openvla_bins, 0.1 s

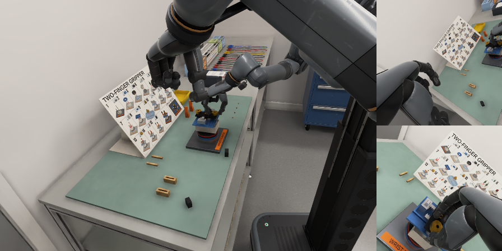R 108 -60 968, 2 83 56, -97 -11 21, 28, tips 17 25 123, 26 69 125, 6 69 124, -13 40 66. L -12 -57 442, 9 82 56, 65 38 -66, 32, tips 17 -13 109, 27 -79 110, 6 -44 75, -13 -40 67. Base. Camera 660, -9 -83 -55

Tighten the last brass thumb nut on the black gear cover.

128 128 128 124 93 104 74 128 128 128 128 128 128 128 128 128 128 128 128 128 128 128 128 128 128 84 128 128 128 128 128 128 128 128 128 128 128 128 128 128 128
